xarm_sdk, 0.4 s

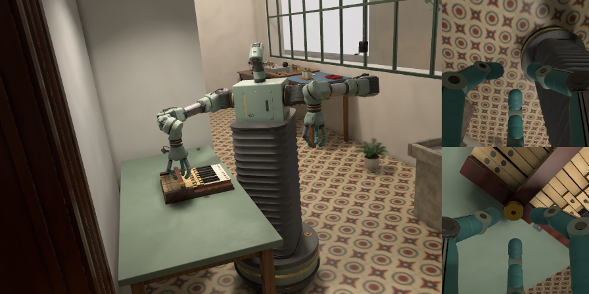R 570 -263 125, 0 0 -100, -72 70 0, 40, tips 0 -28 146, 24 14 147, -24 14 146. L 371 332 220, 0 0 -100, 52 -85 0, 32, tips 0 24 147, 20 -12 147, -21 -12 147. Base. Camera 1965 555 771, -87 -38 -31, -36 93 -12
right.set_servo_cartesian([570.0, -263.1, 124.8, 179.9, -0.1, -134.3])
right.set_gripper_position(236)
right.move_thumb(0.0, -28.0, 146.5)
right.move_index(23.8, 13.5, 146.7)
right.move_middle(-24.3, 13.8, 146.4)
left.set_servo_cartesian([370.8, 332.1, 219.9, -180.0, 0.0, 31.3])
left.set_gripper_position(189)
left.move_thumb(0.0, 23.6, 146.7)
left.move_index(20.2, -12.1, 146.8)
left.move_middle(-20.9, -12.1, 146.6)
base.move(0.0, 0.0, 0.0)

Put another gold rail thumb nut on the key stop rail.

right.set_servo_cartesian([569.3, -263.7, 125.1, 179.9, -0.1, -134.3])
right.set_gripper_position(237)
right.move_thumb(0.0, -28.1, 146.4)
right.move_index(23.6, 13.0, 146.0)
right.move_middle(-24.4, 13.7, 146.4)
left.set_servo_cartesian([369.9, 331.3, 220.5, -180.0, 0.0, 31.3])
left.set_gripper_position(188)
left.move_thumb(0.0, 23.7, 146.7)
left.move_index(20.3, -12.1, 147.1)
left.move_middle(-20.4, -11.9, 147.0)
base.move(7.3, 9.9, -3.7)
